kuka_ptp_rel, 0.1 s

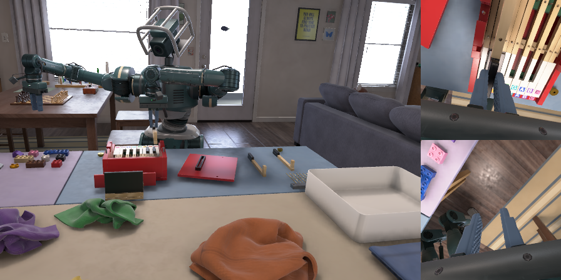R joints 81 116 -65 107 -81 105 19, 217 -569 176, -1 0 -100, -43 -90 0, 28. L joints 105 15 -88 108 -76 92 107, 352 -7 163, 2 1 -100, 24 -97 0, 10. Torso joints 264. Base. Camera 1622 259 507, -95 -2 -30, -4 100 4

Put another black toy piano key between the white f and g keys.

R: PTP_REL {A1 0.01, A2 0.02, A3 0.05, A4 0.05, A5 0.01, A6 0.04, A7 0.04}
L: PTP_REL {A1 -0.58, A2 -3.04, A3 -0.63, A4 -2.57, A5 -0.78, A6 -0.67, A7 0.31}
L: GRIP(0.2)
